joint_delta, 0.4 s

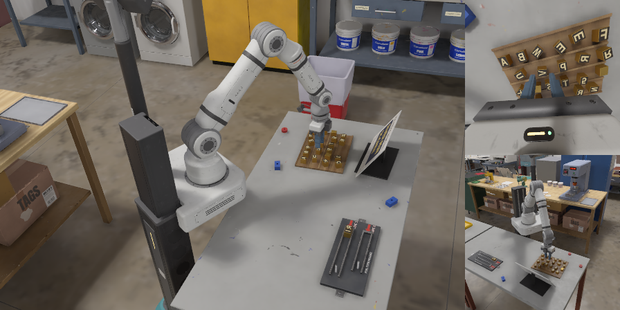R joints 9 41 109 0 30 59, 566 -78 64, 1 0 -100, 92 38 1, 27. Torso joints 598. Base. Camera -590 -1168 1244, 44 66 -61, 79 -60 -9

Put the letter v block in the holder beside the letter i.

R500511498500491500500 B500500500
